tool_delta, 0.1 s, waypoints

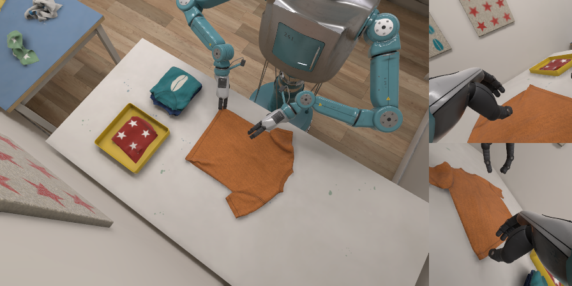R -9 1107 603, -2 100 -8, -10 -8 -99, 33, tips 15 22 124, 21 71 125, 4 70 125. L 113 1032 429, -54 83 -10, 61 47 64, 36, tips 15 -22 124, 21 -72 125, 4 -72 125. Base. Camera 1196, -4 94 35, 100 5 0

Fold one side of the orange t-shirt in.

R501500500500500499501t500500500i500501500m500501500 L461556493482483493499t500500500m500501500 B500500500
